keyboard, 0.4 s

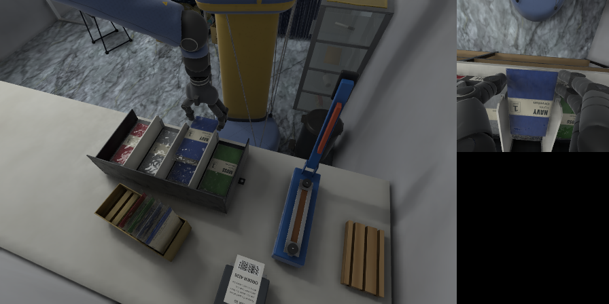R -114 669 573, -2 100 -2, 95 1 -32, 95, tips 0 -62 177, 15 56 178, -15 56 178. Base. Camera 756, -4 84 54, 100 5 0

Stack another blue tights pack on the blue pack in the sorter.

> a1 f22 s2 x15
